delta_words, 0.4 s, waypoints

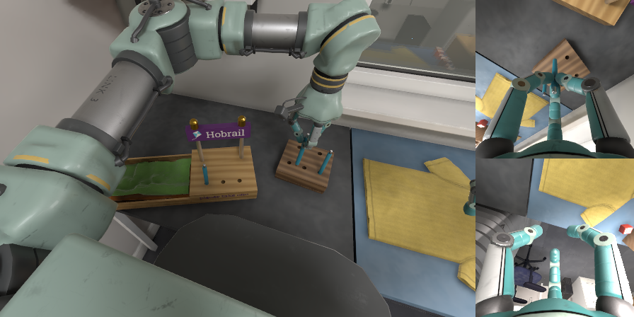R 395 309 126, 0 100 0, 87 0 -49, 44, tips 0 -30 147, 26 15 147, -26 15 147. L 162 375 349, 0 100 0, -81 0 58, 6, tips 0 10 146, 9 -5 146, -11 -6 146. Base. Head 19 52. Camera 559, 0 79 62, 100 0 0

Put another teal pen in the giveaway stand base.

R right 0 open 1t500500500i500500500m500500500 L left 163 up 5 near 35 cw 7 close 6t500490495i487508492m513507492 B500500500
